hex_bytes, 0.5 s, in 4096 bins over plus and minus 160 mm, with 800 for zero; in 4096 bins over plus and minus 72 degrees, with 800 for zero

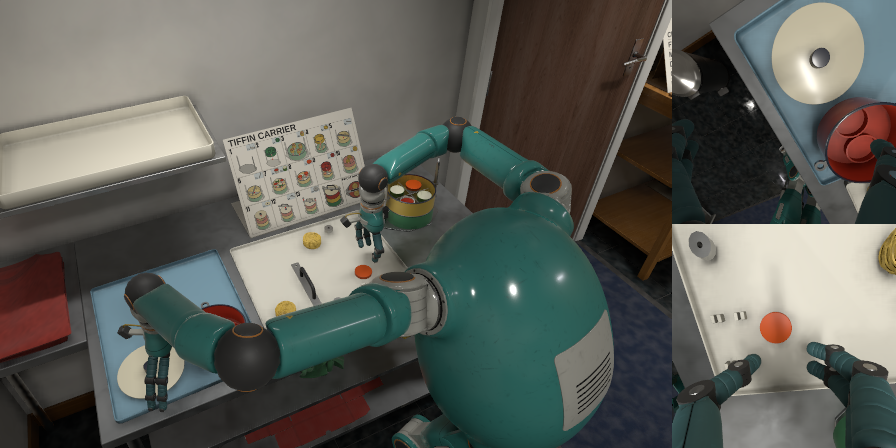R 83 969 1030, 0 100 -2, -37 2 93, 50, tips 0 -34 145, 12 33 146, -12 33 146. L -352 934 637, 0 100 1, 9 -1 100, 126, tips 0 96 131, 12 -95 133, -12 -95 133. Base. Camera 1844, -1 65 76, 100 1 0

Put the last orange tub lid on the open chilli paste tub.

8F979187D7F77FA7A67998007AB800800847800800853800800800800800800800000800800800800800800800800800800800800
